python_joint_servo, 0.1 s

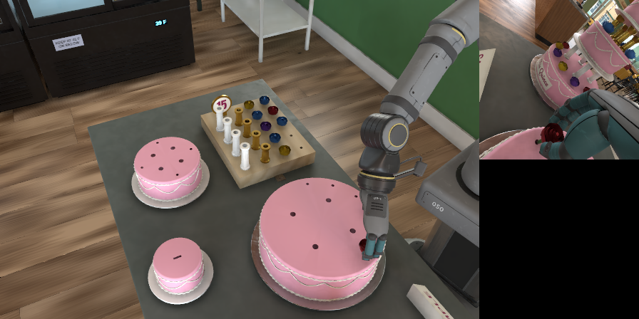R joints -86 -34 -99 124 -4 30 -57, 432 -47 904, 0 0 -100, 77 64 0, 23, tips 12 21 104, 20 56 105, 5 58 105. Torso joints 502. Base. Camera 885 158 1571, -42 -57 -70, -79 61 -2
arm.servo_j([-1.505, -0.602, -1.727, 2.164, -0.077, 0.516, -0.997])
arm.gripper.move(0.023)
arm.move_thumb(0.012, 0.021, 0.104)
arm.move_index(0.020, 0.056, 0.105)
arm.move_middle(0.005, 0.058, 0.105)
torso.move(0.502)
base.move(0.000, 0.000, 0.000)

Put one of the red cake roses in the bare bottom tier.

arm.servo_j([-1.530, -0.604, -1.755, 2.170, -0.089, 0.494, -0.996])
arm.gripper.move(0.008)
arm.move_thumb(0.013, 0.034, 0.101)
arm.move_index(0.019, 0.050, 0.104)
arm.move_middle(0.005, 0.051, 0.103)
